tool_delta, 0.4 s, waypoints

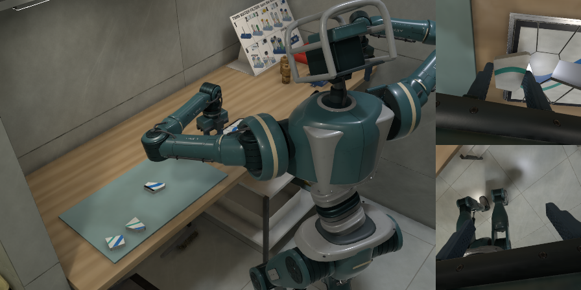R 415 768 1378, 0 100 0, 93 0 37, 110. L -71 974 1345, 0 100 -1, 77 1 64, 46. Base. Camera 1033, -3 59 81, 100 6 0

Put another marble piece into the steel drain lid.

R500500500 L508611503499500506494 B500500500
